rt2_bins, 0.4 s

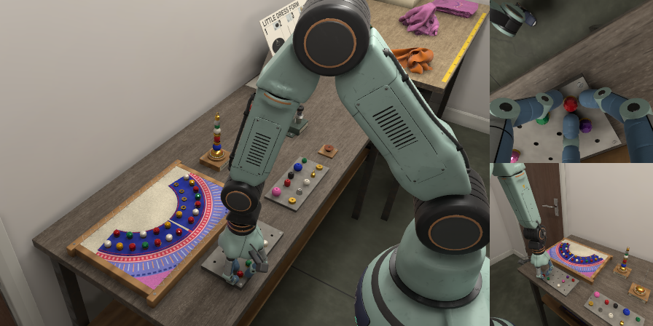R 334 -19 826, -1 0 -100, 99 15 -1, 21, tips 0 -19 146, 17 9 146, -16 9 146. Base. Camera 244 612 1646, 11 -77 -62, -98 -18 5

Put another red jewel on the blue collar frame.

0 128 128 128 128 128 128 249 128 134 125 119 123 123 137 123 124 128 128 128
